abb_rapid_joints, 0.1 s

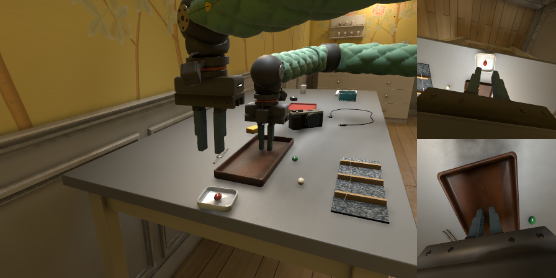R joints 93 24 -92 98 93 -88 -6, 765 47 17, 0 0 -100, -98 18 0, 13. L joints 121 51 -119 95 108 -84 -63, 820 371 127, 0 0 -100, 98 -19 0, 24. Torso joints 461. Camera 666 814 291, 32 -90 -31, -95 -32 -4
T_ROB_R: MoveAbsJ [93.4,23.6,-92.0,97.5,92.6,-88.5,-6.0], vmax, fine, tool0;
T_ROB_R: g_MoveTo 13.0;
T_ROB_L: MoveAbsJ [120.6,51.4,-118.9,94.7,107.7,-83.9,-63.0], vmax, fine, tool0;
T_ROB_L: g_MoveTo 23.5;
Set_torso [461.5];

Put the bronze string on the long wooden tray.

T_ROB_R: MoveAbsJ [93.6,23.7,-91.8,97.5,92.8,-88.7,-6.0], vmax, fine, tool0;
